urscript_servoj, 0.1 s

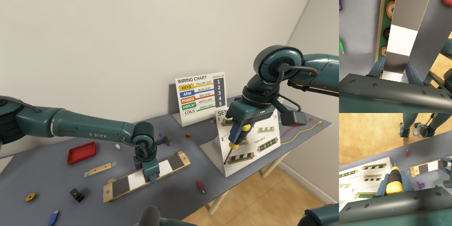R joints 126 66 -103 127 -67 96 -132, 330 -252 266, 1 1 -100, -23 97 1, 29. L joints 97 20 -110 112 -91 71 18, 359 30 74, 0 0 -100, -96 -28 0, 55. Torso joints 424. Base. Head -8 34. Camera 117 -12 520, 82 -11 -56, -14 -99 0
servoj([2.1971, 1.1551, -1.8023, 2.2249, -1.1688, 1.6801, -2.3048]) # right
rq_move(188) # right
servoj([1.6881, 0.3421, -1.9135, 1.9593, -1.5844, 1.2451, 0.3187]) # left
rq_move(127) # left
set_torso([0.424])
set_base([0.000, 0.000, 0.0000])
set_head([-0.1376, 0.6003])

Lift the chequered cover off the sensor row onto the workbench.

servoj([2.1939, 1.1562, -1.8046, 2.2276, -1.1732, 1.6763, -2.3040]) # right
rq_move(255) # right
servoj([1.6827, 0.3133, -1.9342, 2.1092, -1.6498, 1.2309, 0.5066]) # left
rq_move(150) # left
set_torso([0.426])
set_base([0.000, 0.000, 0.0001])
set_head([-0.1369, 0.5986])
